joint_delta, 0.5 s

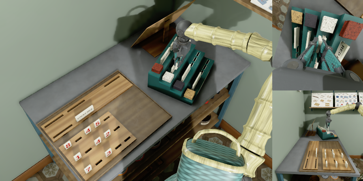R joints 153 47 21 96 -53 -74 84, 746 -461 189, 0 1 -100, 90 43 1, 8. Torso joints 499. Base. Camera -47 294 1337, 52 -31 -80, -52 -85 0

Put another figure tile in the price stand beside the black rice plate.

R463544485403472485363492 B500500500
